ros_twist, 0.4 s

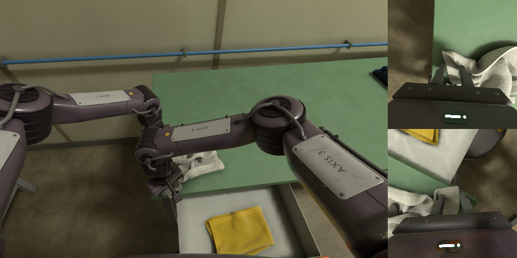R 381 90 821, 4 -5 -100, -64 77 -6, 38. L 557 133 821, 2 -8 -100, 20 -98 8, 35. Base. Head 0 52. Camera 132 2 1497, 61 0 -79, 0 -100 0

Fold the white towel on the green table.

right_twist: {linear: {x: 0.000, y: 0.000, z: -0.007}, angular: {x: 0.00, y: 0.00, z: 0.00}}
right_gripper: {position: 0.038}
left_twist: {linear: {x: 0.000, y: -0.001, z: -0.005}, angular: {x: 0.00, y: 0.00, z: 0.00}}
left_gripper: {position: 0.034}
cmd_vel: {linear: {x: 0.000, y: 0.000}, angular: {z: 0.000}}
head: {pan: 0.00, tilt: 0.00}
